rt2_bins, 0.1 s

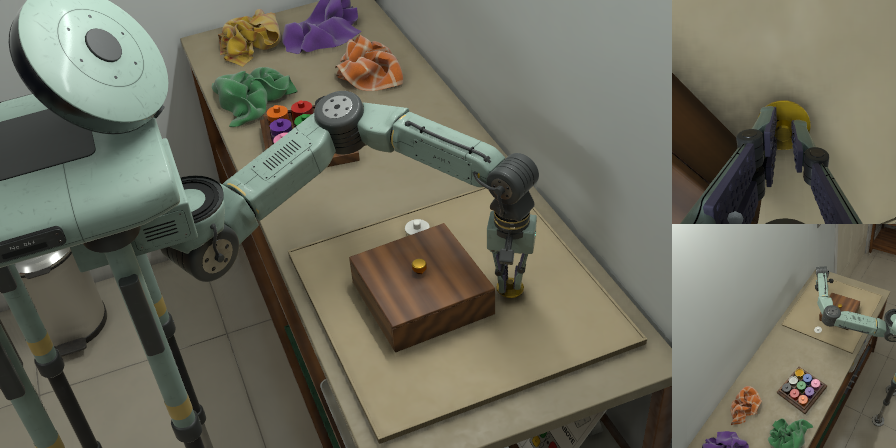R 768 -168 47, 0 0 -100, 83 -56 0, 13. Base. Camera 201 -1272 1290, 16 74 -65, 94 -31 -12

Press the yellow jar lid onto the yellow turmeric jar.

0 127 133 143 128 128 128 254 128 128 128
